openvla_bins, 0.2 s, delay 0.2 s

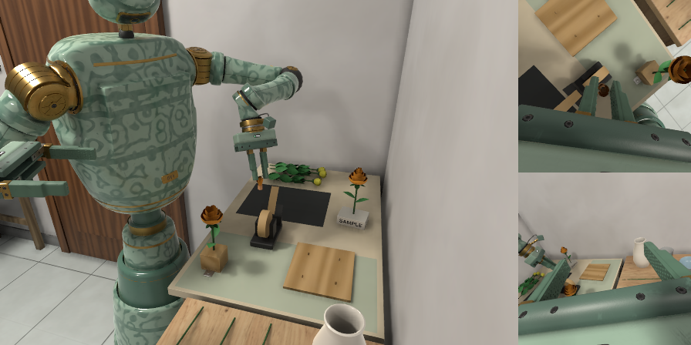R -298 -5 553, 99 2 10, 8 47 -88, 110. L 3 7 943, 15 99 4, -94 16 -31, 19. Base. Camera 626, -1 -91 -42

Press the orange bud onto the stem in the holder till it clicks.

128 128 128 128 128 128 255 100 132 107 128 142 136 26 128 128 128
